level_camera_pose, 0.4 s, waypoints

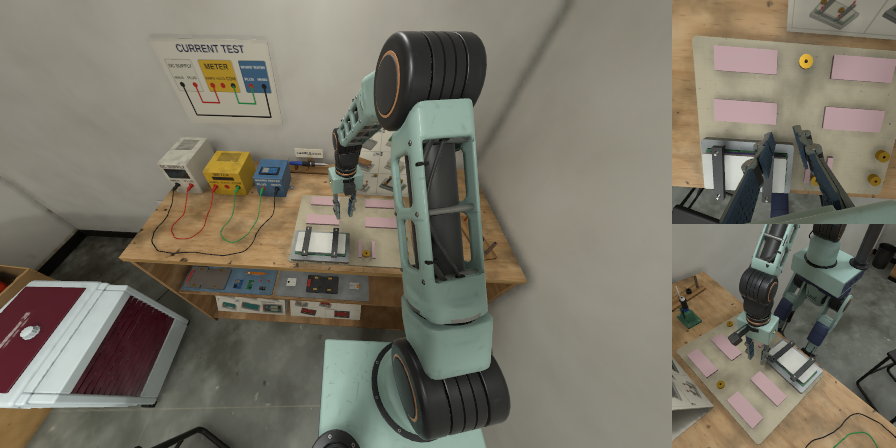R 29 599 540, 0 100 0, 96 0 27, 34. Base. Camera 690, 0 78 63, 100 0 0
R507650385500600500596500527034 B500500500

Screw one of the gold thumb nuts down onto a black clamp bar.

R517653414500600501580500560034
